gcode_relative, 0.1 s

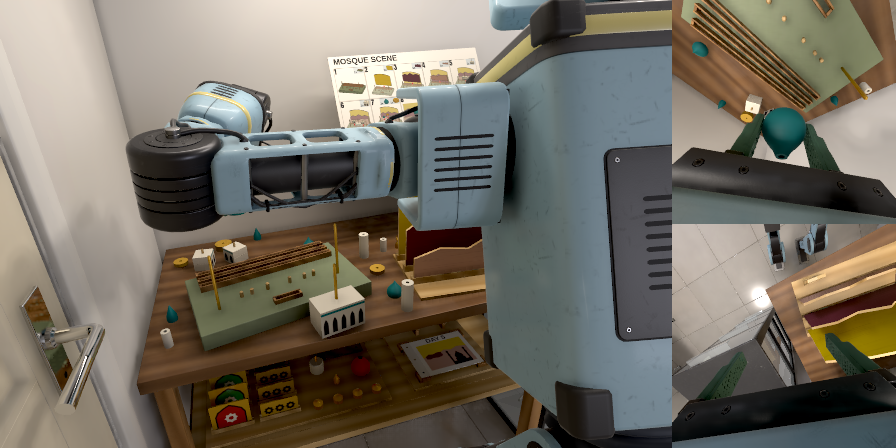R 341 -132 278, 0 0 -100, 0 100 0, 110. L 305 592 217, 22 27 -94, -78 63 0, 54. Base. Camera -487 414 513, 91 -3 -41, -6 -100 -5

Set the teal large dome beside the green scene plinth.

T2 G91 G1 X-20.5 Y9.6 Z2.5 A-0.1 B-0.1 C2.8 S44.3
